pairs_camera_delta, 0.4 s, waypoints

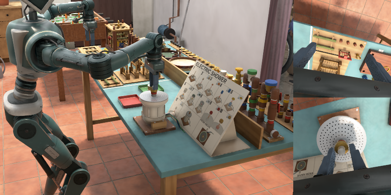R 32 -54 1583, 1 91 41, -37 -38 85, 32. L -334 -335 2085, 0 91 41, -39 -37 84, 110. Base. Camera 791, 0 -91 -41

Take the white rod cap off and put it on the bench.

R: position x=+0 y=+1 z=+0 grip=-32 | L: position x=+0 y=+0 z=+0
